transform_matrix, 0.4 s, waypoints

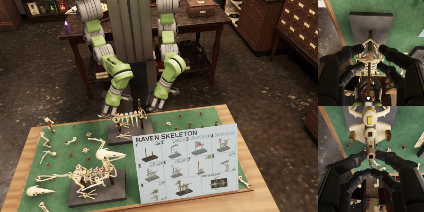R 474 -169 178, 1 -45 -89, 100 0 1, 10, tips 18 -12 146, 18 13 146, -18 5 145, -18 -5 145. L 477 53 192, 0 -46 -89, 100 1 -1, 24, tips 18 20 147, 18 -20 146, -18 -19 146, -18 19 146. Base. Camera 1310 14 979, -73 7 -69, 13 99 -4
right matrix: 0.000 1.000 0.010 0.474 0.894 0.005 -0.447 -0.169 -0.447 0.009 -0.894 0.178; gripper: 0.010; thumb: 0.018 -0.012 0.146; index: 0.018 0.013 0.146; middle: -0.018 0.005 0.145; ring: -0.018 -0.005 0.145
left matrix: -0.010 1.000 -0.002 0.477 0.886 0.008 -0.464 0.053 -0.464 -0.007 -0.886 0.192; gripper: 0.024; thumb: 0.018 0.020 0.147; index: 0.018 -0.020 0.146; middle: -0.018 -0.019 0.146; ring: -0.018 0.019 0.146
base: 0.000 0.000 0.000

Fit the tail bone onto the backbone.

right matrix: -0.001 1.000 0.009 0.474 0.895 0.005 -0.447 -0.169 -0.447 0.007 -0.895 0.166; gripper: 0.000; thumb: 0.018 0.007 0.137; index: 0.018 -0.015 0.132; middle: -0.018 -0.020 0.130; ring: -0.018 0.020 0.130
left matrix: -0.011 1.000 -0.002 0.477 0.886 0.008 -0.464 0.053 -0.464 -0.007 -0.886 0.192; middle: -0.018 -0.020 0.146; ring: -0.018 0.020 0.146
